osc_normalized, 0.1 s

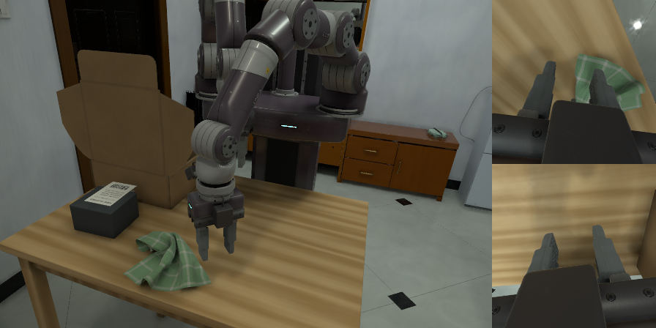R 319 -27 193, 0 0 -100, 9 -100 0, 43. L 521 30 93, 0 1 -100, 72 -69 -1, 43. Base. Camera 998 258 510, -86 -31 -41, -36 93 4

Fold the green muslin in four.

[0.000, 0.000, 0.000, 0.000, 0.000, 0.000, 0.08, 0.031, -0.083, -0.057, 0.000, 0.000, 0.000, 0.08, 0.000, 0.000, 0.000]
